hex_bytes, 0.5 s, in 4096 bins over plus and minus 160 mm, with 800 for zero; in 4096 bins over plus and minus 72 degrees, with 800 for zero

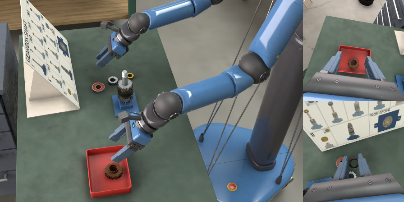R -169 1058 1223, -66 74 -8, -12 0 99, 28. L -80 998 758, -66 74 -10, -15 0 99, 68. Base. Camera 1155, 2 72 69, 100 -3 0

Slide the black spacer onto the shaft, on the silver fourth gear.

92C48F4078528027A0CEF80080080080080080046A800800800
